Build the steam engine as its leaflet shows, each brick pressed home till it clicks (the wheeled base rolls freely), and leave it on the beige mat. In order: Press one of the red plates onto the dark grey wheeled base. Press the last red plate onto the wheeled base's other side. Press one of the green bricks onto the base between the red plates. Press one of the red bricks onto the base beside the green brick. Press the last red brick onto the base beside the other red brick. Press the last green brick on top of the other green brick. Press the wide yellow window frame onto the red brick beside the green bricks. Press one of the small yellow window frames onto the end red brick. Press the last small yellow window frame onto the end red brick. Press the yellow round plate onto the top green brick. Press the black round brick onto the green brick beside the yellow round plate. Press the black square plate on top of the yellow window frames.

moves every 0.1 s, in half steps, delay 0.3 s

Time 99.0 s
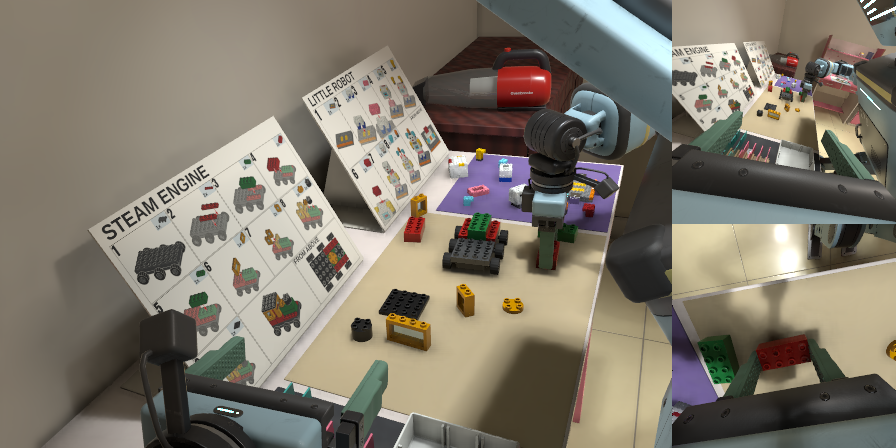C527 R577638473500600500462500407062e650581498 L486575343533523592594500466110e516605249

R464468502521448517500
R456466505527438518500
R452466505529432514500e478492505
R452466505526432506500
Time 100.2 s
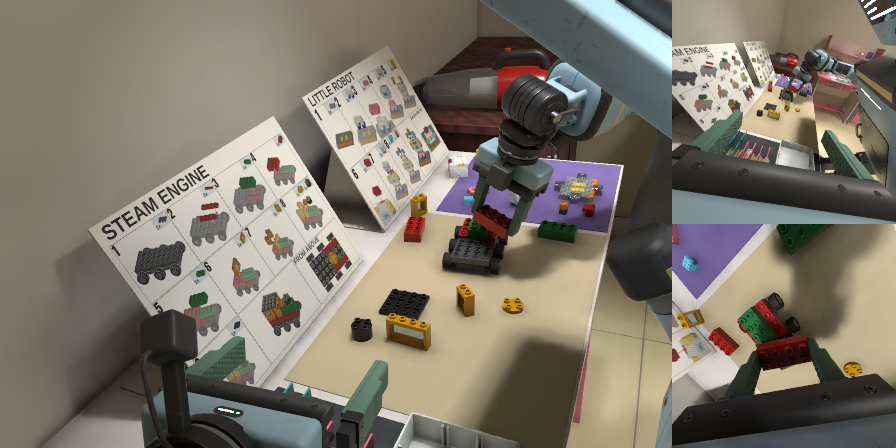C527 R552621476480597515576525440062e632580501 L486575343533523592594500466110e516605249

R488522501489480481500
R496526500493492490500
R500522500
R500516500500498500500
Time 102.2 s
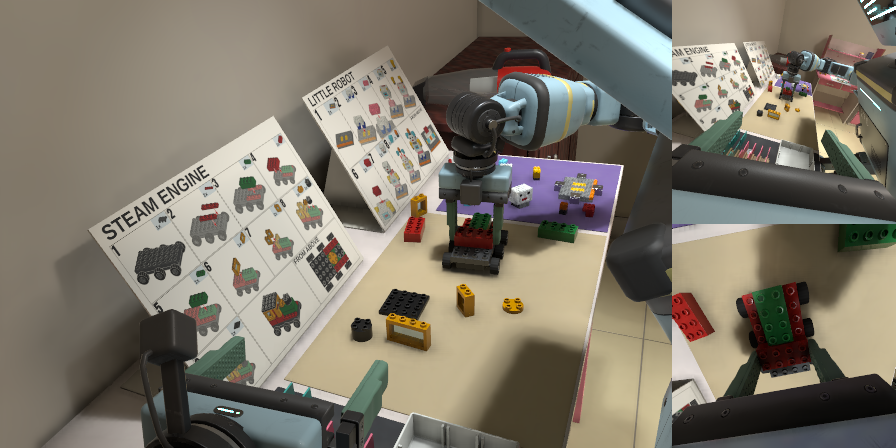C527 R547630477499600501593502464062e621583500 L486575343533523592594500466110e516605249

R502538502
hold
hold
hold
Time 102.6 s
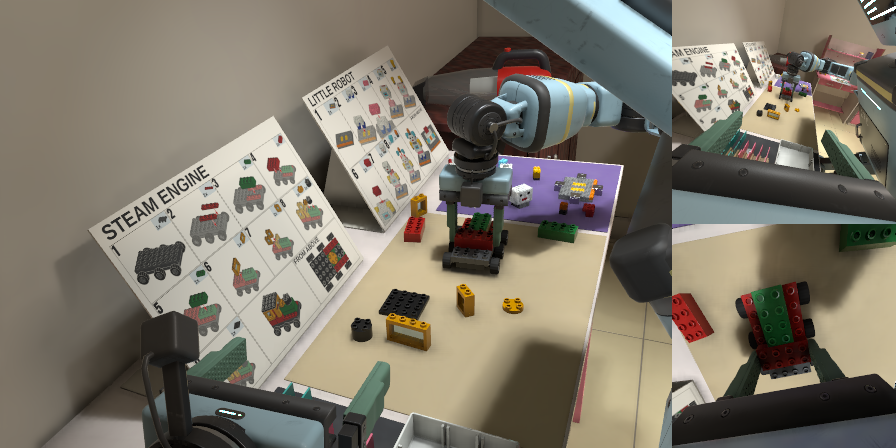C527 R547631477499600502593502464062e621583500 L487575343533523592594501466110e516605249

hold
R500518500
R500504500498500498510
R500500500
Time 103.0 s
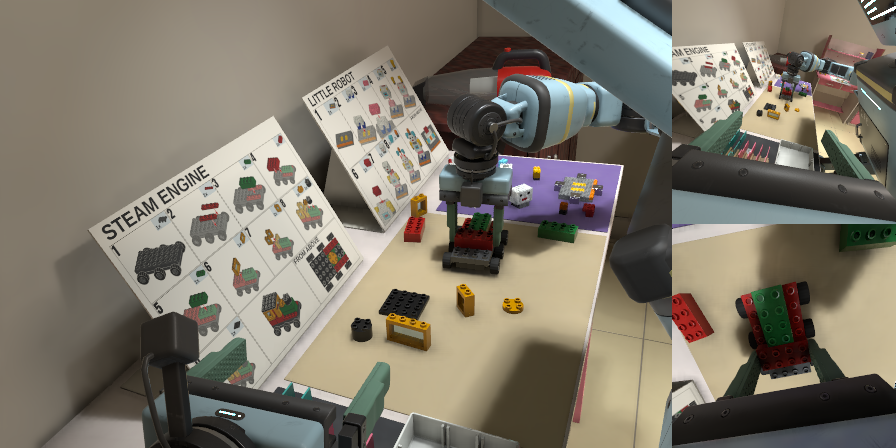C527 R547631477499600502593502464062e621583500 L487575343533523592594500466110e516605249

hold
R500496498500500500500
R500494500
R498472502502502502500
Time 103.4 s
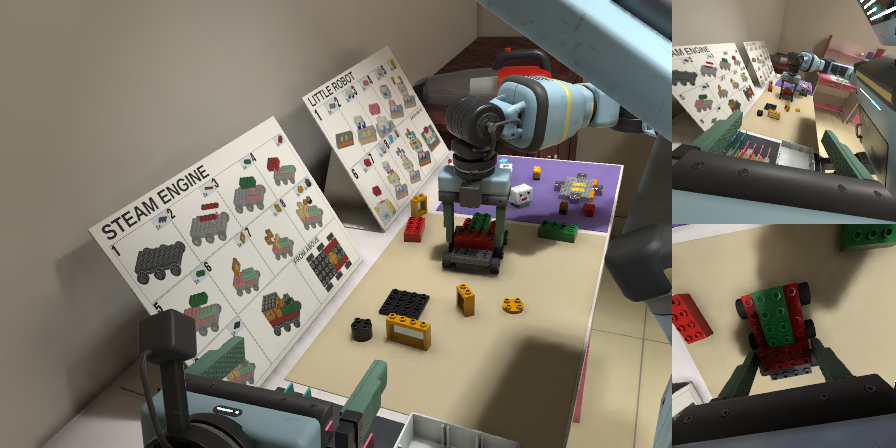C527 R547631477499600501593501463072e620584500 L486575343533523592594500466110e516605249

R496448504504506508500
R489444513511520517500
R481454523518536529500
R472470536516550535500
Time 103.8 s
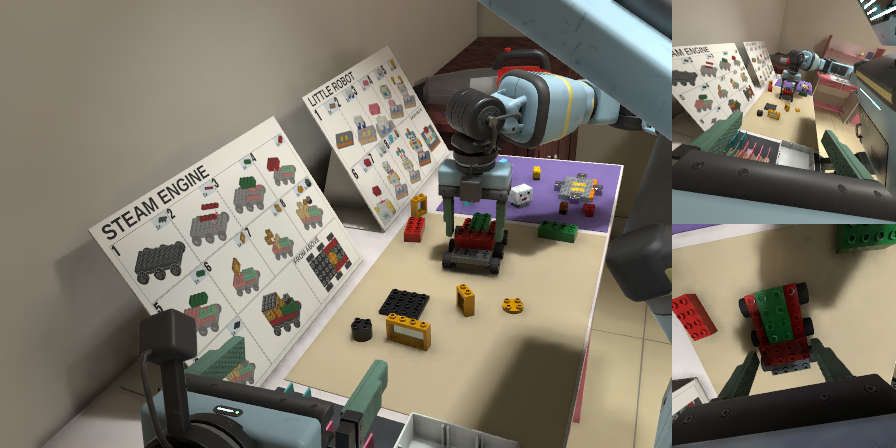C527 R546625478497600503592504462072e621581500 L486575343533523592594500466110e516605249

R467480542510562535500e516494501
R463494546500566528500e502500500
R461504547491568523500e488506499
R461516547487568519500e484510499
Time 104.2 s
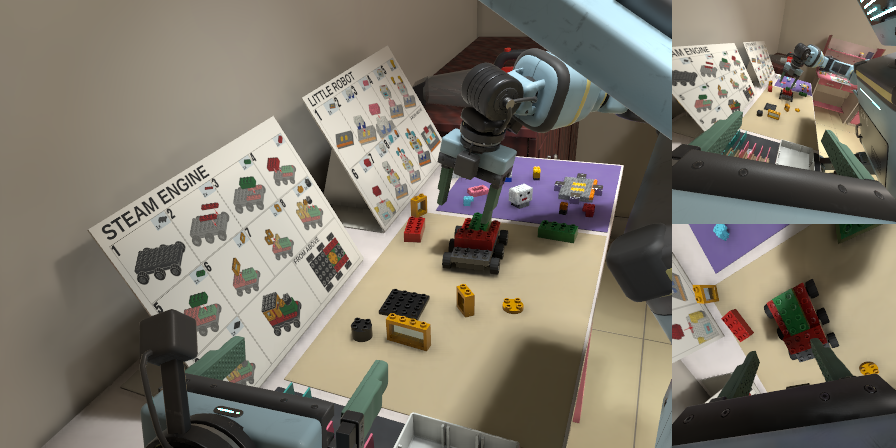C527 R541618484477596518569529434072e625579501 L486575343533523592594500466110e516605249

R463524546485566517500e480514497
R463530546485566515500
R465534544485564513500
R468534538487556513500
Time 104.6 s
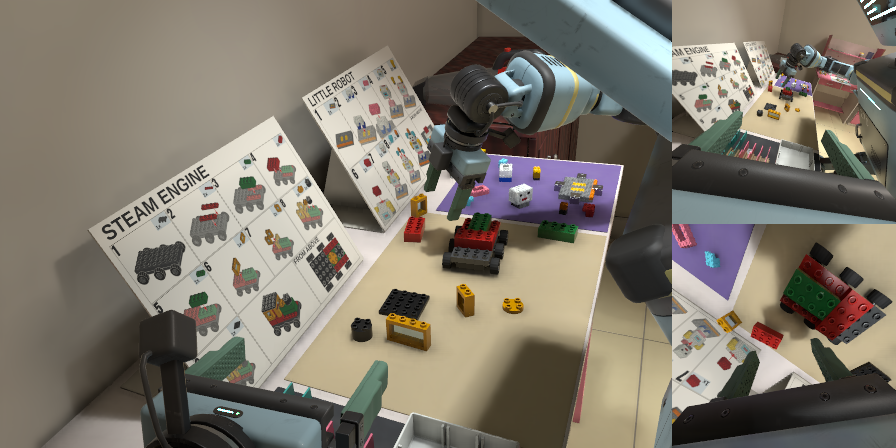C527 R532620494473594521524528407072e622581500 L486575343533523592594500466110e516605249

R474530532489548513500
R483524521493534510500
R489516515499520508500
R494510506500508504500
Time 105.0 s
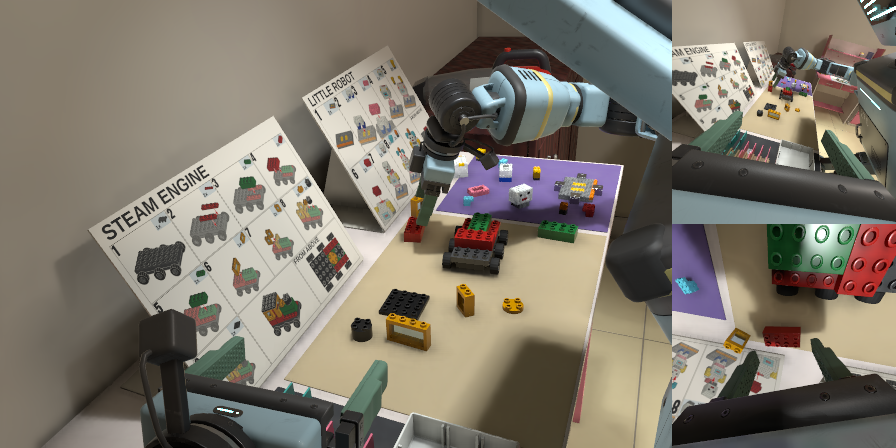C527 R525627503473594522481517403072e616586499 L486575343533523592594500466110e516605249

hold
R500502500
hold
hold
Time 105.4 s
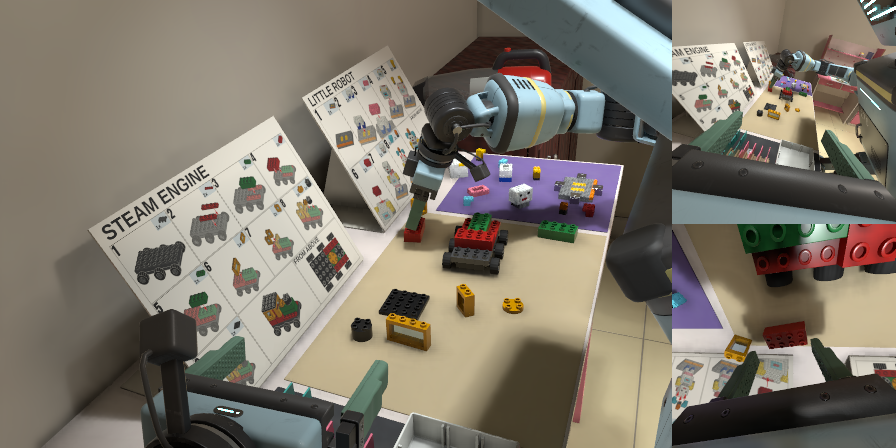C527 R523629504472593523471515405072e616587499 L486575343533523592594500466110e516605249

hold
R500512500489500489500
R500526500478500475500
R498532500472498466500
R498532498470498462500
R498526498476500473500
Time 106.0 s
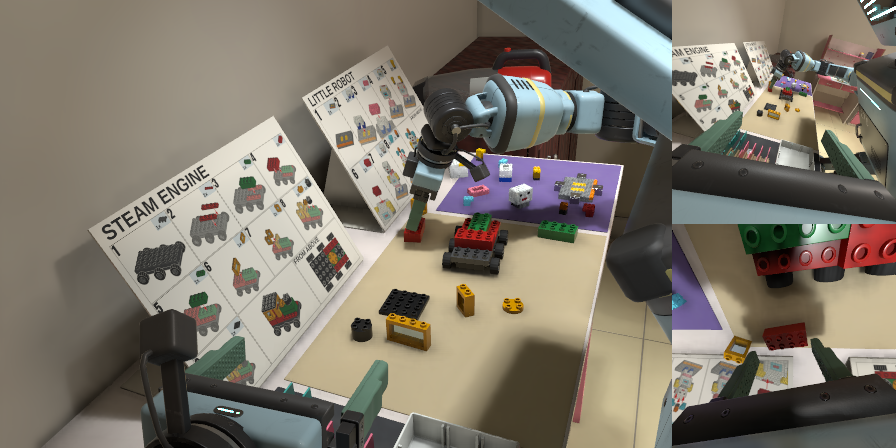C527 R524631505477596519472512405072e611588498 L486575343533523592594500466110e516605249

R500518498489500489460
R502510500498500496460
R502504500500500498460
R500502500500500500490
